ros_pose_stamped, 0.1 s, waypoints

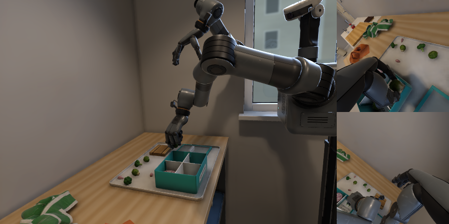R 504 51 477, 0 0 -100, 100 0 0, 96, tips 17 -13 122, 29 106 123, 6 107 125, -18 107 121. L 559 109 111, -6 -20 -98, -37 -90 21, 10, tips 16 -29 123, 25 -65 124, 6 -44 65, -13 -42 58. Base. Camera 271 928 427, 35 -92 -19, -94 -35 -6
right_pose: {position: {x: 0.5036, y: 0.0511, z: 0.4769}, orientation: {x: -0.707, y: -0.707, z: 0.000, w: 0.000}}
right_gripper: {position: 0.0960}
right_thumb: {thumb_x: 0.0168, thumb_y: -0.0127, thumb_z: 0.1219}
right_index: {index_x: 0.0291, index_y: 0.1060, index_z: 0.1235}
right_middle: {middle_x: 0.0056, middle_y: 0.1070, middle_z: 0.1246}
right_ring: {ring_x: -0.0180, ring_y: 0.1068, ring_z: 0.1211}
left_pose: {position: {x: 0.5594, y: 0.1093, z: 0.1108}, orientation: {x: 0.976, y: -0.192, z: -0.008, w: 0.104}}
left_gripper: {position: 0.0098}
left_thumb: {thumb_x: 0.0158, thumb_y: -0.0286, thumb_z: 0.1228}
left_index: {index_x: 0.0252, index_y: -0.0654, index_z: 0.1243}
left_middle: {middle_x: 0.0056, middle_y: -0.0443, middle_z: 0.0647}
left_ring: {ring_x: -0.0134, ring_y: -0.0417, ring_z: 0.0579}
base: {forward: 0.0000, left: 0.0000, turn_left: 0.000}

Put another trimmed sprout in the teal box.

right_pose: {position: {x: 0.5030, y: 0.0514, z: 0.4767}, orientation: {x: -0.707, y: -0.707, z: 0.000, w: 0.000}}
left_pose: {position: {x: 0.5295, y: 0.1182, z: 0.1102}, orientation: {x: 0.977, y: -0.172, z: -0.016, w: 0.124}}
left_gripper: {position: 0.0000}
left_thumb: {thumb_x: 0.0173, thumb_y: -0.0366, thumb_z: 0.1211}
left_index: {index_x: 0.0243, index_y: -0.0588, index_z: 0.1226}
left_middle: {middle_x: 0.0056, middle_y: -0.0448, middle_z: 0.0642}
left_ring: {ring_x: -0.0133, ring_y: -0.0417, ring_z: 0.0577}
base: {forward: 0.0003, left: 0.0000, turn_left: 0.000}
